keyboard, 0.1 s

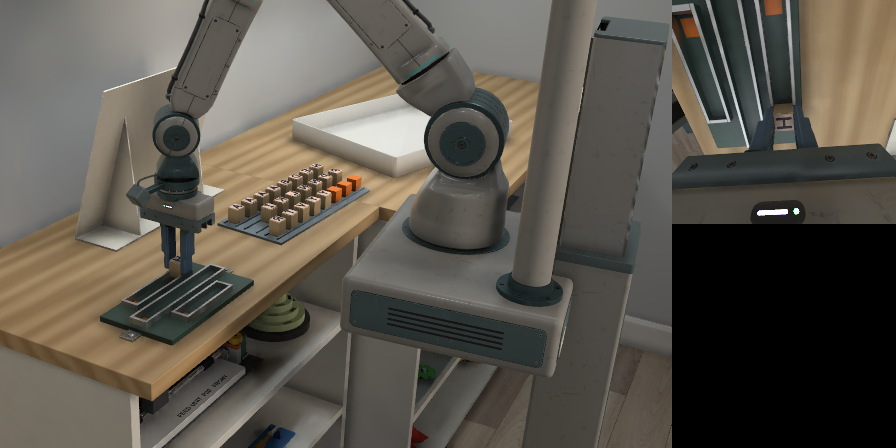R -219 669 1337, 0 100 0, -89 0 45, 21. Base. Camera 1505, 2 40 92, 100 -5 0

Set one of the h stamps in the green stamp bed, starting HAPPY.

> x10
